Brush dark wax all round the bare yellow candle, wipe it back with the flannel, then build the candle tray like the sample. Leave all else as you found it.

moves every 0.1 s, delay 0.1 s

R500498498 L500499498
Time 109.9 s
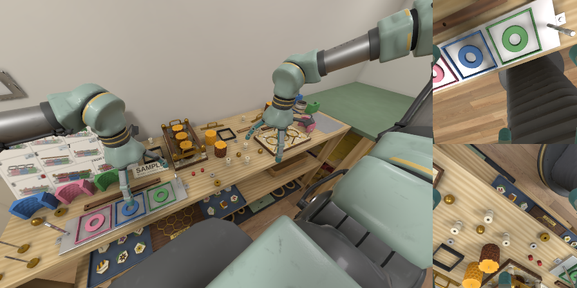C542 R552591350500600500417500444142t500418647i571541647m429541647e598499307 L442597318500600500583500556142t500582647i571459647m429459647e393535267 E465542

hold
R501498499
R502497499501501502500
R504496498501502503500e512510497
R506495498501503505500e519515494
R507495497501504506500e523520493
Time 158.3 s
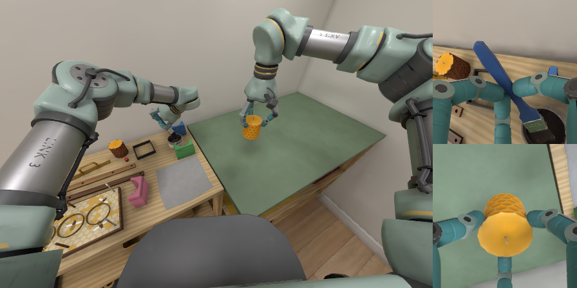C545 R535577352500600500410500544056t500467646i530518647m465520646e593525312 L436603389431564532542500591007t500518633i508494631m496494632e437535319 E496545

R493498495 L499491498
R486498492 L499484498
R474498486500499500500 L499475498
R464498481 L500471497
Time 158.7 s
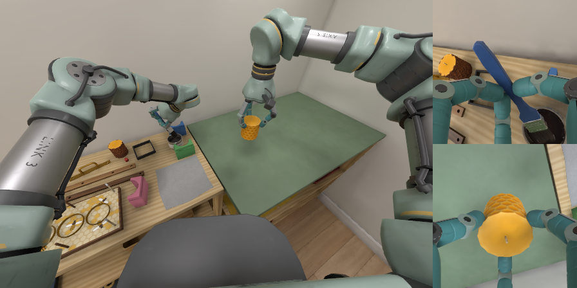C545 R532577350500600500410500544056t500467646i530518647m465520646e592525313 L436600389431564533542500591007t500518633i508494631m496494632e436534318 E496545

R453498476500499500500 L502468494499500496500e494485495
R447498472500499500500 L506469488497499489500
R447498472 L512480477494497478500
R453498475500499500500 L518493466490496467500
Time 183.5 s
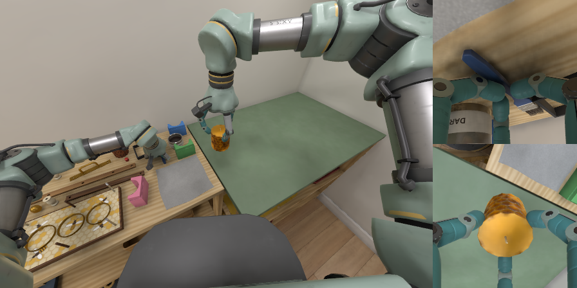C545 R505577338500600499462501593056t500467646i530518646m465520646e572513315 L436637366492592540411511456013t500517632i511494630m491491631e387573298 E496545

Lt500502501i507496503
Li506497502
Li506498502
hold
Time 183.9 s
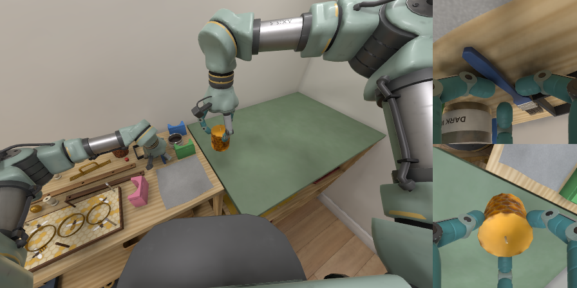C545 R505577338500600499462501593056t500467646i530518646m465520646e572513315 L436636366492592540411512456025t500521633i517489631m482490632e387573298 E496545

hold
L501499499i500501500
Li498501500
hold
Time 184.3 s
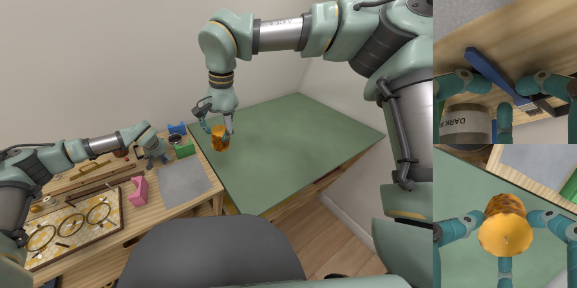C545 R505577338500600499462501593056t500467646i530518646m465520646e572513315 L436637366492592539411511456028t500521633i520489633m482490632e387573297 E496545

L501497499
L501491499
L500483500498500500500
L499478502491500498500
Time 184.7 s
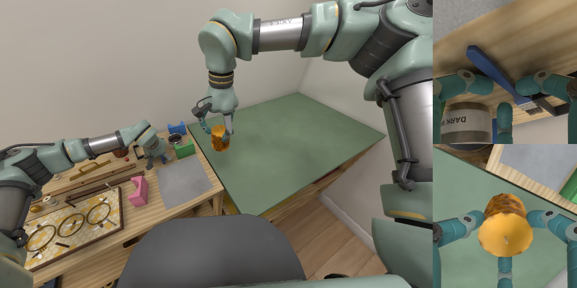C545 R505577338500600499462501593056t500467646i530518646m465520646e572513315 L436636366492592539411511456026t500521633i519489633m482490632e387573298 E496545

L499477506482501497500
L499481508475501495500
L500485509473501494500
L500489507477501494500
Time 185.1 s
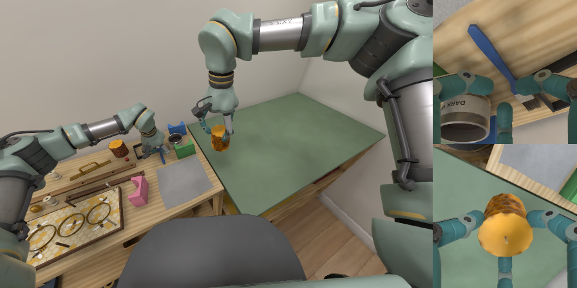C545 R505577338501600500462501593056t500467646i530518646m465520646e572513315 L435630368495598520411505455026t500521633i519489633m482490632e391567302 E496545

L501492504483500496500
L501495501490500498500
hold
hold
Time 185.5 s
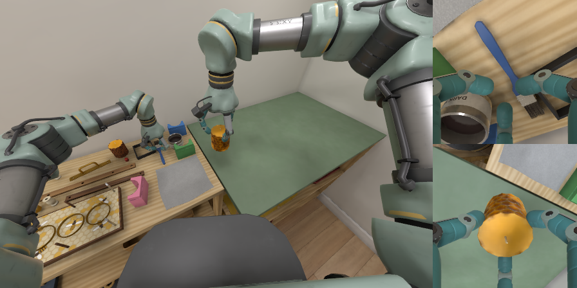C545 R505577337500600499462501593056t500467646i530518646m465520646e572513315 L435628369500600500411500455026t500521633i519489633m482490632e399563308 E496545

hold
hold
L501506498
L501515497500499500500
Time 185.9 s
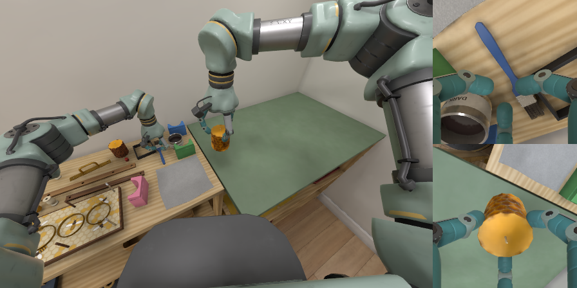C545 R505577337500600499462501593056t500467646i530518646m465520646e572513315 L435628369500600500411500455026t500521633i519489633m482490632e399563308 E496545

L501524496
L501528497
L501525497
L501518498
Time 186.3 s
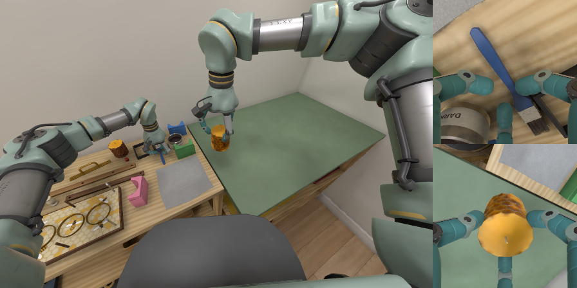C545 R505577337500600499462501593056t500467646i530518646m465520646e572513315 L435637368500600500411500454026t500521633i519489633m482490632e400568308 E496545

hold
L501503499
Rt501515495i478490492m521488494
Li499500500
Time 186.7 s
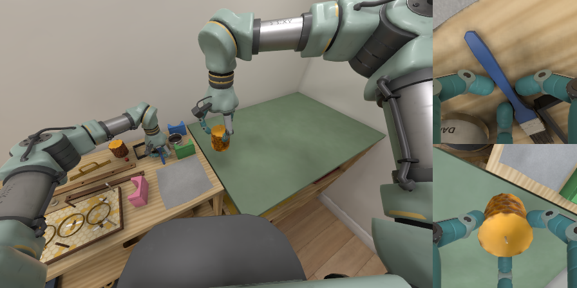C545 R505577337500600499462501593056t500467646i530518646m465520646e572513315 L435639368500600500411500454026t500521633i519489633m482490632e400570308 E496545

hold
Rt501515495i478488491m522489494
Lt500495500i496502500m504502500
hold
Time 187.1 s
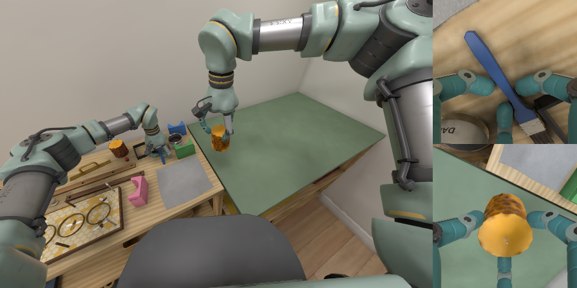C545 R505577338500600499462501593056t500467646i529519646m464520646e572513315 L435639368500600500411500454026t500521633i518490632m482490632e400570308 E496545

Li496502500m504502500
Lt500501500i496502500m504503500
Li496503500m499500500
Li496503500
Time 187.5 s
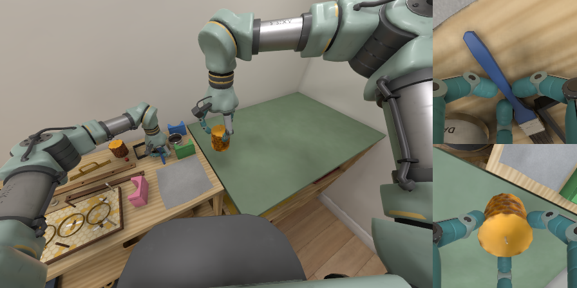C545 R505577338500600499462501593056t500467646i529519646m464520646e571513315 L435639368500600500411500454017t500518632i513492632m487492632e400570308 E496545

Li496503500
Lt500498499i499501499m503502499
Lt500496498i498502497m506504497
Lt500494497i495503496m508505496
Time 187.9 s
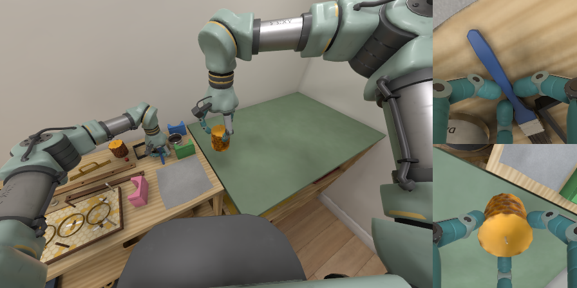C545 R505577338500600499462501593056t500467646i529519646m464520646e571513315 L435639368500600500411500454015t500518632i511493632m486492632e400570308 E496545

Rt501514495i479487491m522490493 Lm505504497
Li496504497
Lt500495498i498505498
hold
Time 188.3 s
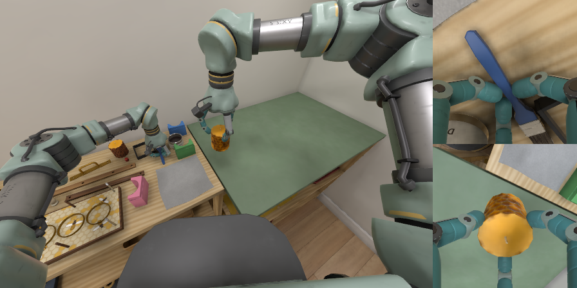C545 R505577337500600499462501593056t500467646i529518646m465520646e572513315 L435640368500600500411500454011t500517631i508493631m490493631e400570308 E496545

hold
L501495499
L501492499
L501488499i499506498m501505499
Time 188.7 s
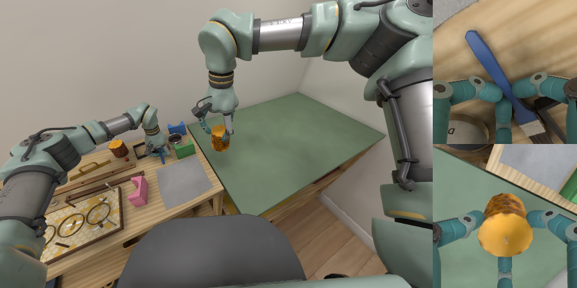C545 R505577337500600499462501593056t500467646i529518646m465520646e572513315 L435639368500600500411500454010t500517632i508493631m491493630e400570307 E496545

L500485498
L500482499
L500481499i497503497m503503497
L501485499
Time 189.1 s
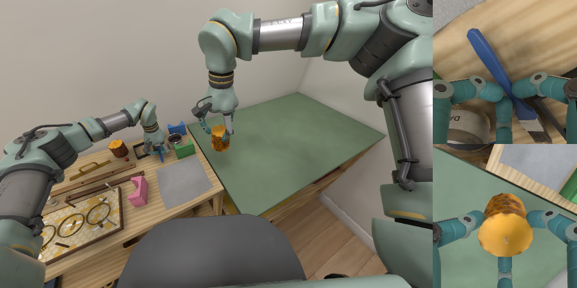C545 R505577337500600499462501593056t500467646i529518646m465520646e572513315 L435635368500600500411500454010t500517632i508494631m491494631e399567307 E496545

hold
hold
hold
hold
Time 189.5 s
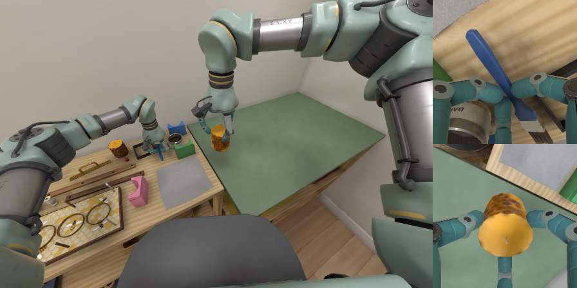C545 R505577337500600499462501593056t500467646i529518646m465520646e572513315 L435632368500600500411500454009t500516631i507493631m492493630e399565308 E496545

R501498498501500501500 L501490498t500493497i494506495m506505495
L502482497500503499500t500491495i492507493m508507493
L507477494500512497500t500490494i491508492m509508492
L513477490500522493500t500490495
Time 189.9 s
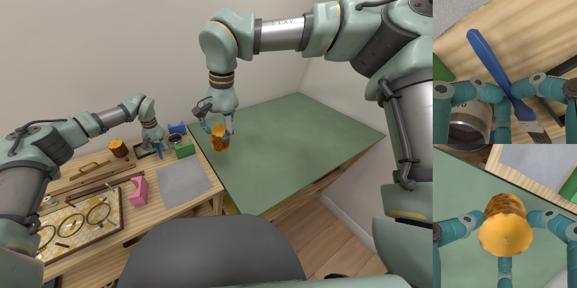C545 R505577337500600500462500593056t500467646i529518646m465520646e572513315 L436628367501600500409501457008t500516631i507493631m493493631e398563307 E496545

L519478486501532490500
L522478483502539488500
L525478481504543487500
L525478480505544486500
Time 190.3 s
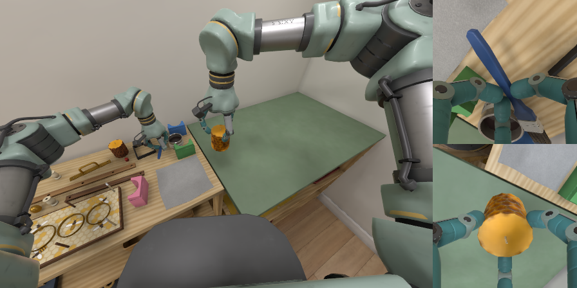C545 R505577337500600500462500593056t500467646i529518646m465520646e572513315 L443621363513599499401513497008t500515631i507493631m493493631e395561305 E496545

L526479480507545485500
L526479480508544485500
L526479481510544485500
L526479480512543485500
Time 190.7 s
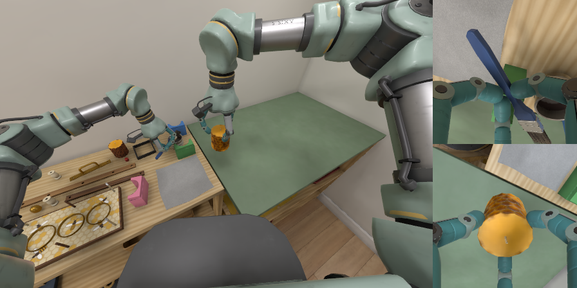C545 R505577337500600500462500593056t500467646i529518646m465520646e572513315 L451616357527596497412526541008t500515631i507493631m493493631e392560303 E496545

L526479480514543484500
L526479480516542484500
L526479481517541484500
L526479481519541484500
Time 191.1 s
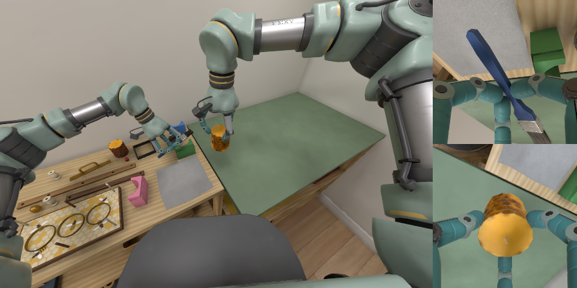C545 R505577337500600500462500593056t500467646i529518646m465520646e572513315 L459609351542591495448529581008t500515631i507493631m493493631e389560301 E496545

L526479480520540484500
L526480481521538484500
L523484483520533485500
L519491486517526488500
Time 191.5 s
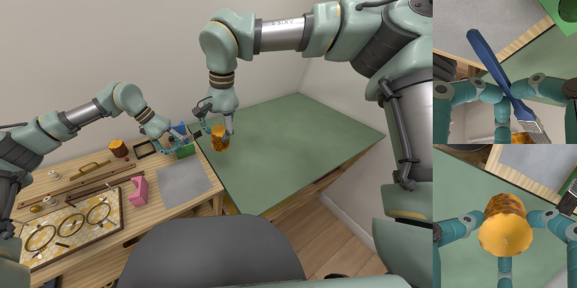C545 R505577337500600500462500593056t500467646i529518646m465520646e572513315 L468602345555583493494513599008t500515631i507493631m493493631e387562299 E496545

L512502490511517492500
L506510494
L503511497502503498500
hold
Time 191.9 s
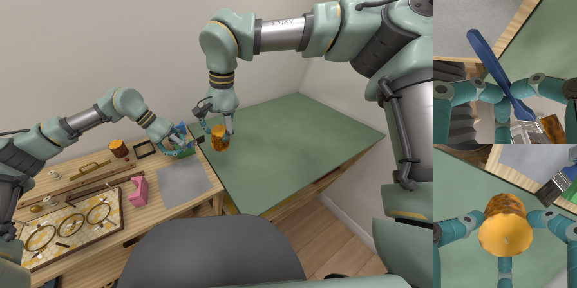C545 R505577337500600500462500593056t500467646i529518646m465520646e572513315 L472603342561579491514500599008t500515631i507493631m493493631e386566298 E496545

hold
hold
hold
L501498500497502501500
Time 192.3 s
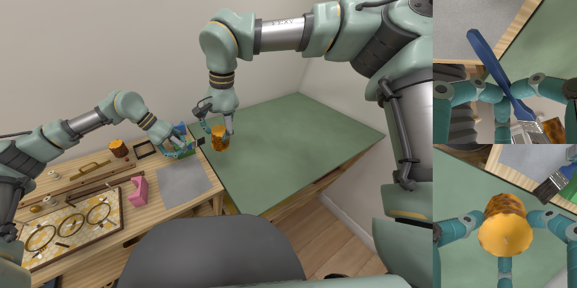C545 R505577337500600500462500593056t500467646i529518646m465520646e572513315 L472604342561579491514500599008t500515631i507493631m493493631e386567298 E496545

L501498500493505502500
L501498501487509503500
L502498501482512503500
L502498501479514503500
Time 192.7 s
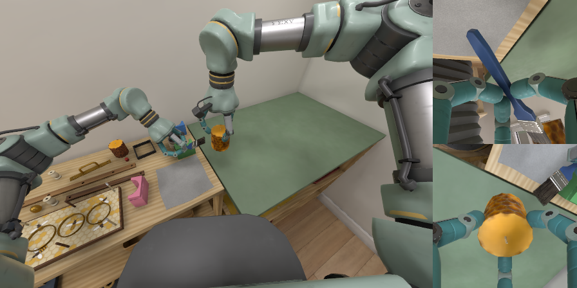C545 R505577337500600500462500593056t500467646i529518646m465520646e572513315 L472604342558579480520510598008t500515631i507493631m493493631e389566301 E496545

L502498501479514502500
L502497500482511501500
L502497500487508501500
L502497499492505501500
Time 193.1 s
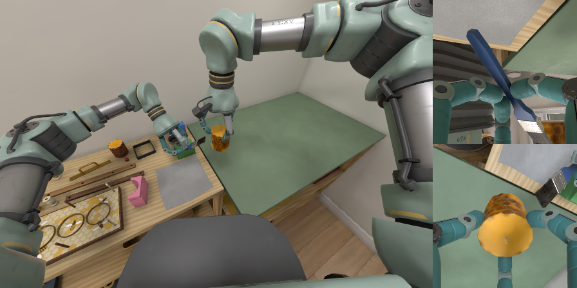C545 R505577337500600500462500593056t500467646i529518646m465520646e572513314 L472604342551572453534533588008t500515631i507493631m493493631e402561310 E496545

R500498498
hold
hold
hold
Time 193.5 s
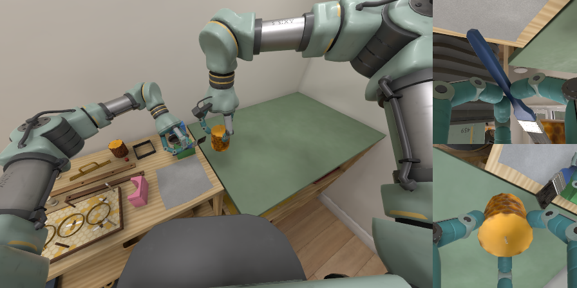C545 R505577337500600500462500593056t500467646i529518646m465520646e572513315 L472604342550570449536537586008t500515631i507493631m493493631e405561311 E496545

L504494498
L507489497
L510486497
L511486496
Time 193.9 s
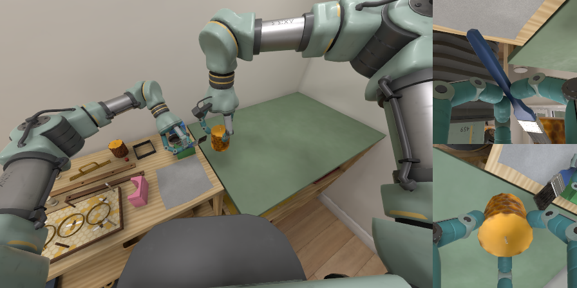C545 R505577337500600500462500593056t500467646i529518646m465520646e572513315 L473602341550570449536537586008t500515631i507493631m493493631e405560312 E496545

L512490497
L511494497
L508502498
L505510498
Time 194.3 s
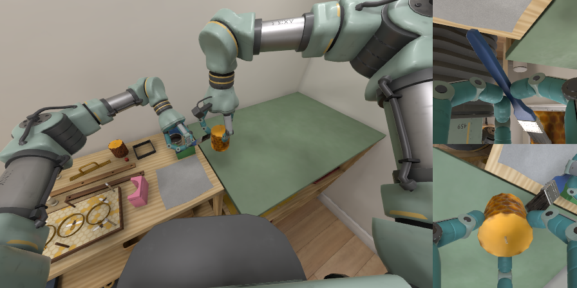C545 R505577337500600500462500593056t500467646i529518646m465520646e572513315 L477599341550571449536536586008t500515631i507493631m493493631e407559312 E496545

L503520498
L502527498
L501532498
R500498499500502500500 L499532498
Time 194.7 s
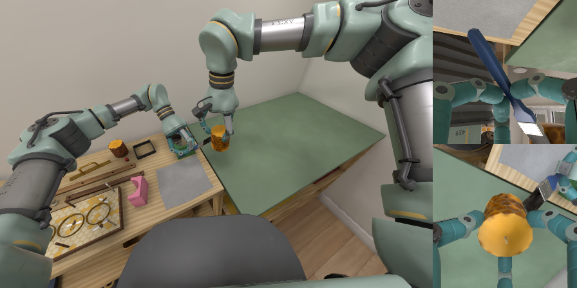C545 R505577337500600500462500593056t500467646i529518646m465520646e572513315 L478606341550570449536537586007t500515631i506493631m494492630e408562313 E496545

R500498499500508500500 L493521499
R500498499500519500500 L487504500
R501498498500537500500 L487479500
R501499498500552500500 L492459498
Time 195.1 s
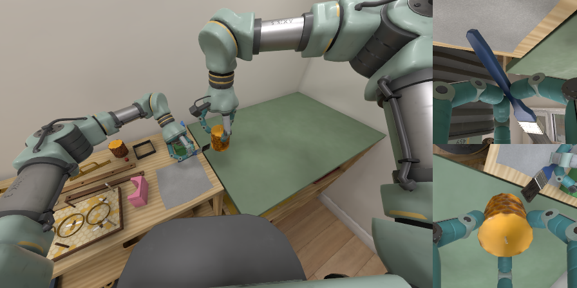C545 R505577337500600500474500597056t500467646i529518646m465520646e572513315 L475612341550570449536537586007t500515631i506493631m494492630e407566312 E496545

R501499498500552500500 L501449497
R501499498500543500500 L508450496
R501498499500527500500 L513465496
L514482496
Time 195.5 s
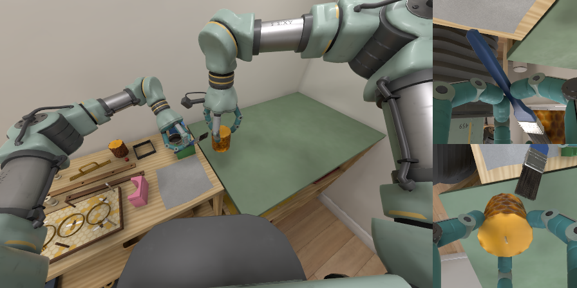C545 R505577337500600500528500596056t500467646i529518646m465520646e572513315 L475597341550571450536536586007t500515631i506493631m494492630e406558312 E496545

L511498497
L506511498
L503528498
L501543498
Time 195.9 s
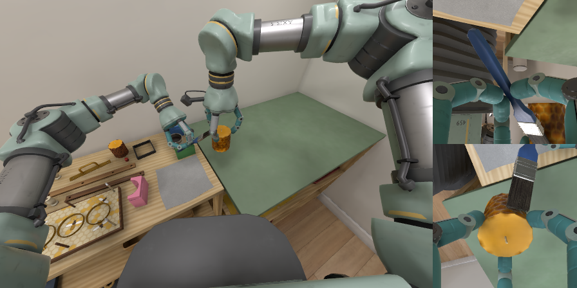C545 R505577337500600500535500594056t500467646i529518646m465520646e572513315 L478597340550570449536536586007t500515631i506493631m494492630e407557313 E496545

L501547498
R500498499500501500500t501514496m523490493 L500541498
R500498499500507500500 L493524499
R501498498500515500500t501514496i479489492 L486505499
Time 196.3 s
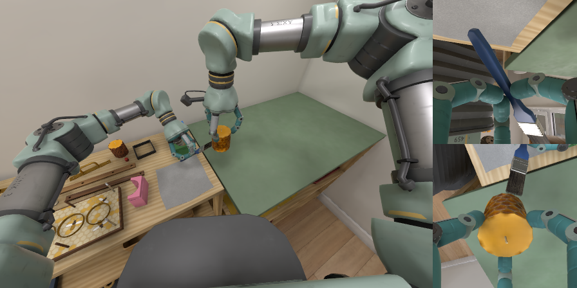C545 R505577337500600500537500593056t500466646i530518646m465521646e572513315 L478612340550570449536537586007t500515631i506493631m494492630e408566312 E496545

R501498498500530500500 L485479499
R501498498500541500500 L490459498
R501498498500542500500 L499449497
R501499499500534500500 L507450497
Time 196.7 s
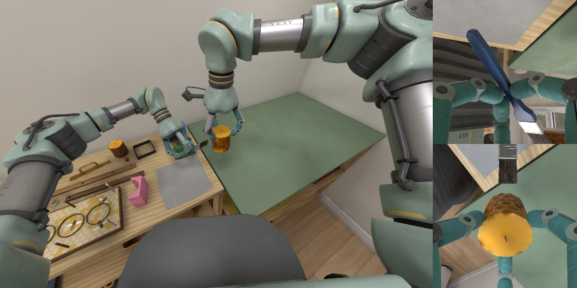C545 R505577337500600500565500576056t500466646i530518646m465521646e572513315 L474605340550570450536536586007t500515631i506493631m494492630e405563311 E496545

R501499499500521500500 L513465496
L515482496
R500498499501504500500 L512499497
R500498498 L507511498
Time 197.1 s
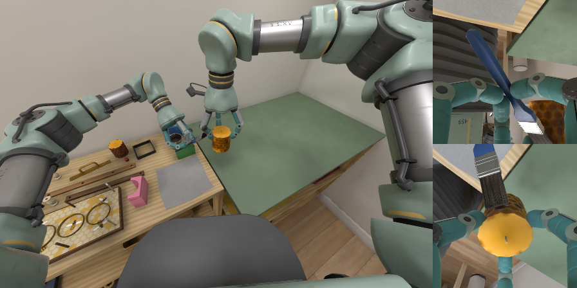C545 R505577337500600500582500558056t500467646i530518646m465521646e572514315 L478595340550571449536536586007t500515631i506493631m494492630e406557312 E496545

R500498498 L503528498
L501542498
L501547498
R501498499500501501500 L499541498
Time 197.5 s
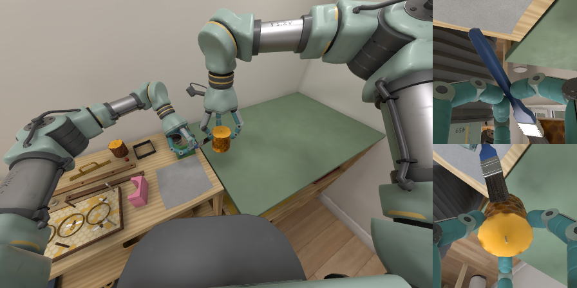C545 R505577337500600500582500557056t500467646i530518646m465521646e572514315 L478605340550570449536537586007t500515631i506493631m494492630e407561313 E496545

R501498499500508501500 L492524499
R501498498500519501500 L485507500
R500499498500537500500 L482489500
R500499498500552500500 L484477499
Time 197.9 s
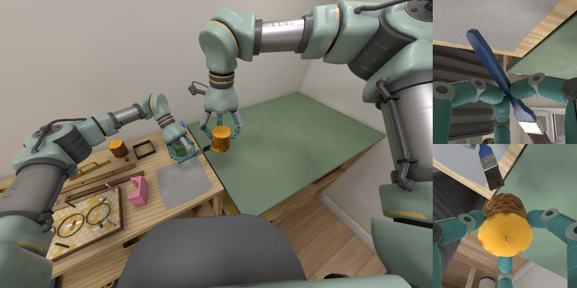C545 R505577337500600500591500541056t500467646i530518646m465521646e572514315 L475612340550570449536537586007t500515631i506493631m494492630e405566311 E496545

R500499499500552500500 L490473498
R501498499500543500500 L495475497
R501498499500527500500 L499483498
R501498499500514500500 L500490498
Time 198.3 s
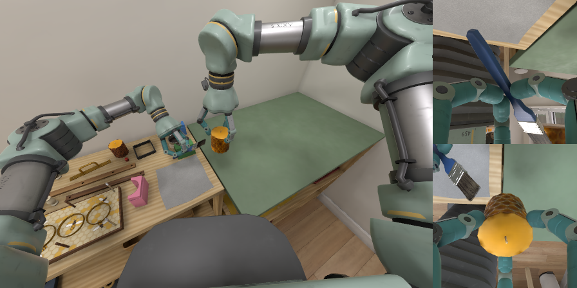C545 R505577337500600500600500494056t500467646i530518646m465521646e572515316 L472605340550570449536536586007t500515631i506493631m494492630e404562311 E496545

hold
hold
hold
Rt501514496i479490492m522489493
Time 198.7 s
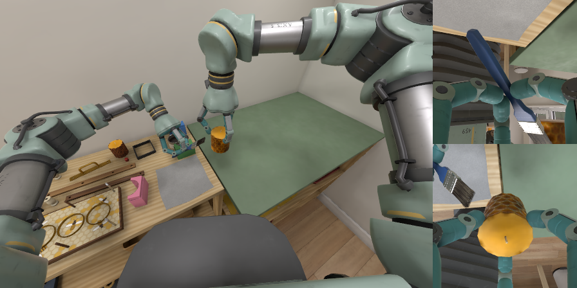C545 R505577337500600500599500486056t500467646i530518646m465521646e572515316 L472604340550570449536537586007t500515631i506493631m494492630e403561310 E496545

L503496498501500500500
L508492497502499500500
L511488496503499501500
L512486496
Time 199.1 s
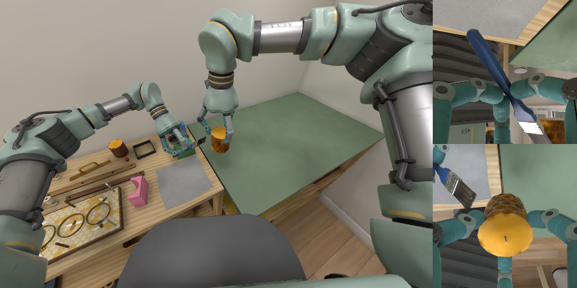C545 R505577337500600500599500486056t500467646i529518646m465520646e572515316 L473603339550571450535535587007t500515631i506493631m494492630e403560310 E496545

L512487496
L512491497
L511498497
L507507498
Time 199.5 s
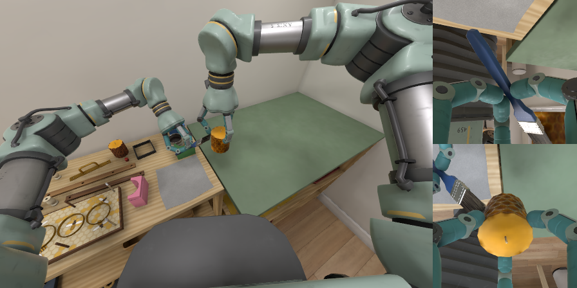C545 R505577337500600500599500486056t500467646i529518646m465520646e572515316 L477599339550572452535535587007t500515631i506493631m494492630e404559311 E496545

L504516498
L502524498
L501530498
L501533498
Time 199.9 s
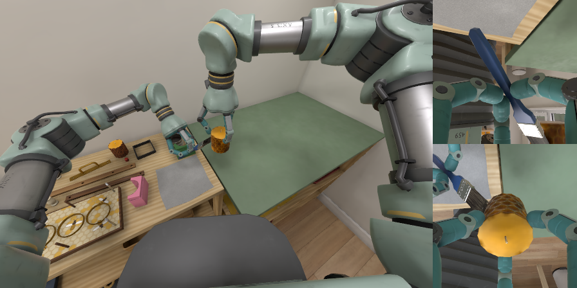C545 R505577337500600500599500486056t500467646i529518646m465521646e572515316 L478605339550572452535534587007t500515631i506493631m494492630e405562311 E496545

R501498499500505500500 L496527499
R501498499500512500500 L489514500
R501498498500528501500 L485492500
R500498498500546501500 L486468500
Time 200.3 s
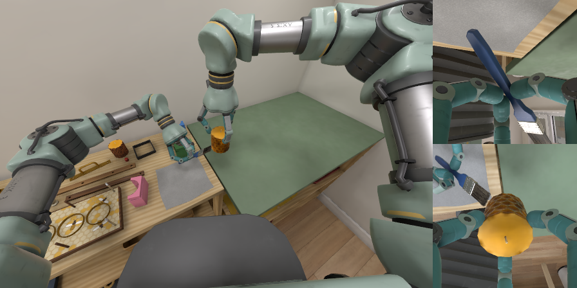C545 R505577337500600500598500479056t500467646i529518646m465520646e572515316 L476613339550572451535535587007t500515631i506493631m494492630e405566311 E496545

R500498498500554500500 L493452499
R501498498500549500500 L502447498
R501499499500535500500 L509457496
R501499499500520500500 L514473496
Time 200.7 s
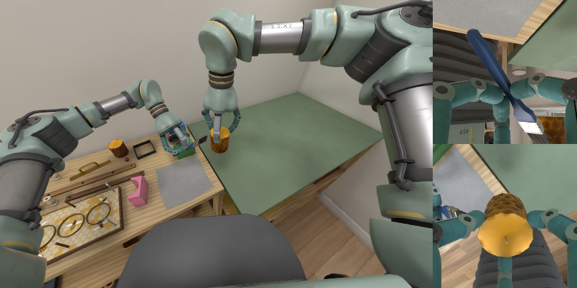C545 R505577337500600500572500431056t500467646i529518646m465520646e573516316 L474599339550572452535534587007t500515631i506493631m494492630e403559310 E496545

L513491497
L508504498
L504519498
L502536498
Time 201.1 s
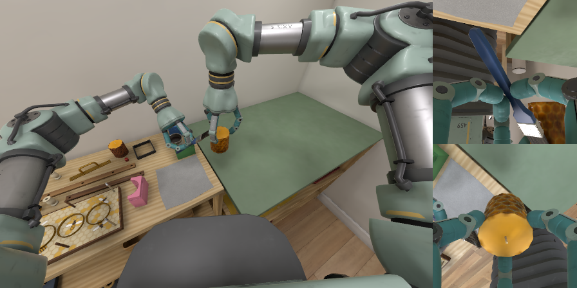C545 R505577337500600500563500422056t500467646i529518646m465521646e572516316 L477596338550572452535535587007t500515631i506493631m494492630e404557311 E496545

L501546498
L501546498
L497533499
L489516500
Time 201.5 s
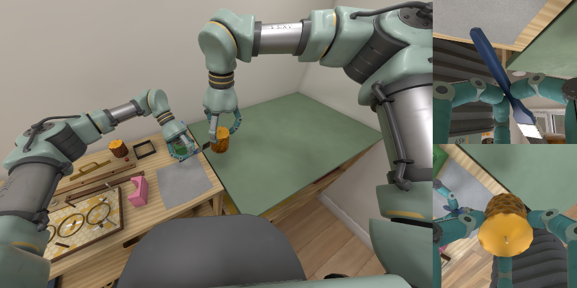C545 R505577337500600500563500422056t500467646i529518646m465520646e572516316 L477612338550572451535535587007t500515631i506493631m494492630e405566311 E496545

R501498498t501514496i479488492 L484497501
L484482501
L488474500
Rt501515495 L494474499
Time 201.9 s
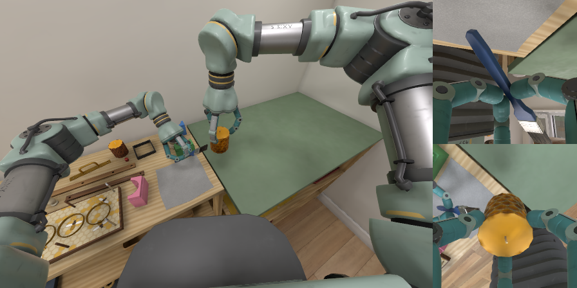C545 R505577337500600500563500422056t500466646i530518646m465520646e572516316 L473610339550572452535534587007t500515631i506493631m494492630e403565310 E496545

L498479498
L501487498
hold
hold
